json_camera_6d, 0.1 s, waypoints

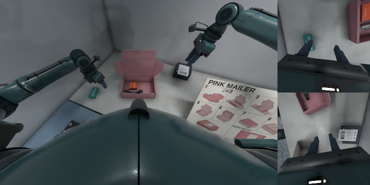R 269 -166 499, -25 53 81, 16 -80 57, 34. L -245 -54 584, 2 43 90, 88 42 -22, 72. Base. Head 0 56. Camera 568, 0 -56 -83
{"right": {"position": [0.269, -0.166, 0.499], "rotation": [-0.955, -0.275, -0.115, 0.162, -0.805, 0.571], "gripper": 0.034}, "left": {"position": [-0.245, -0.054, 0.584], "rotation": [0.476, -0.797, 0.372, 0.879, 0.420, -0.224], "gripper": 0.072}, "base": [0.000, 0.000, 0.000], "head": [0.000, 0.977]}

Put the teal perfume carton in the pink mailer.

{"right": {"position": [0.270, -0.166, 0.499], "rotation": [-0.952, -0.284, -0.110, 0.173, -0.801, 0.573], "gripper": 0.033}, "left": {"position": [-0.266, -0.051, 0.588], "rotation": [0.365, -0.848, 0.383, 0.931, 0.322, -0.172], "gripper": 0.072}, "base": [0.000, 0.000, -0.001], "head": [0.001, 0.976]}
